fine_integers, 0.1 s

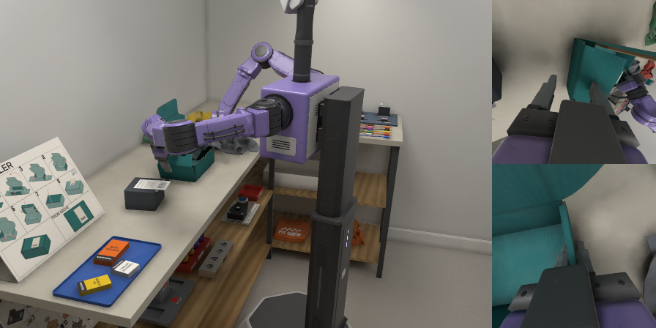R 566 -101 26, 54 5 -84, 19 -98 7, 16. L 496 176 103, 12 -56 -82, 18 -80 57, 65. Base. Camera -544 1547 768, 43 -82 -37, -88 -47 1
56565,-10132,2585,29880,3195,8776,1605,49643,17582,10271,25233,2771,875,6535,0,0,0

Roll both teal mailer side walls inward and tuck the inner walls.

57001,-10196,1776,29684,3110,9003,1356,50634,13861,9750,25242,2770,842,6544,1,0,-3
